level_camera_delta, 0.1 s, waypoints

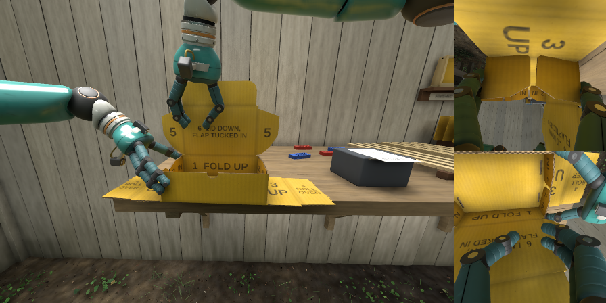R -73 15 360, -15 93 35, -99 -16 0, 31, tips 0 -24 146, 12 23 146, -12 23 147. L -126 129 340, 76 64 -4, 5 0 100, 126, tips 0 78 144, 12 -70 148, -12 -72 147. Base. Head 3 14. Camera 173, 0 24 97, 100 0 0

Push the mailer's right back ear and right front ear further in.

R502504562500500500499t500500500i500500500m500500500 L500504501500500499490t500484505i500518505m500511503 B500500500 E502500
